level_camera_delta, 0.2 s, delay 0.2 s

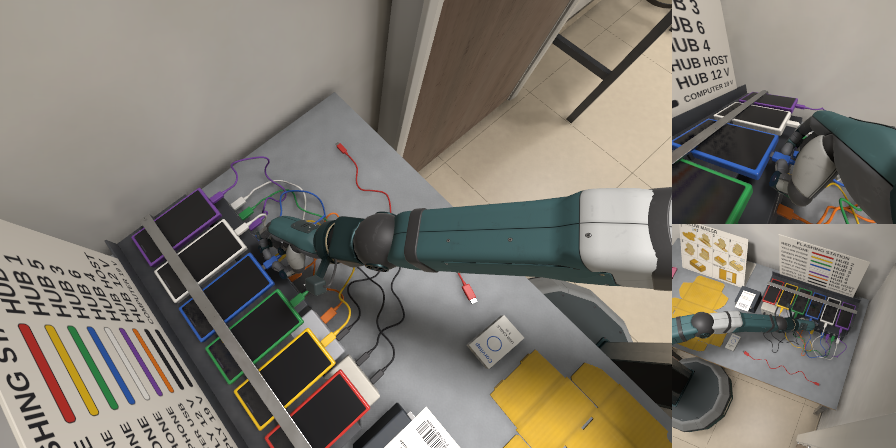R -146 605 126, -51 77 -38, -62 -2 78, 2, tips 17 35 106, 18 58 108, 6 46 62. Base. Camera 719, -5 95 31, 100 5 0

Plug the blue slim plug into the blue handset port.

R496500492501498500498t503521487i505480486m500500500 B500500500
